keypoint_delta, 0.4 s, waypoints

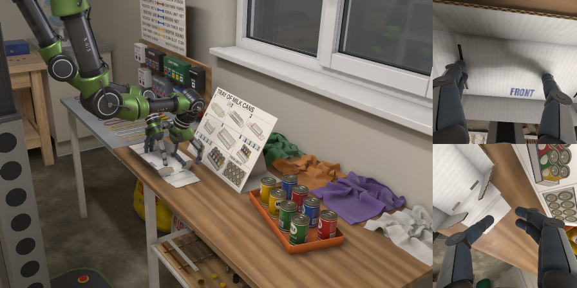R -86 759 1522, 27 96 1, 96 -27 -5, 36, tips 0 -28 146, 12 26 147, -12 26 147. L -235 822 1690, 1 100 1, 57 1 -82, 126, tips 0 75 146, 12 -73 147, -12 -73 147. Base. Camera 1638, 1 41 91, 100 -1 0

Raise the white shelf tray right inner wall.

R516546433521497521498479598t500500500i500500500m500500500 L496518497488501508502499492t500488505i500507502m500520506 B500500500
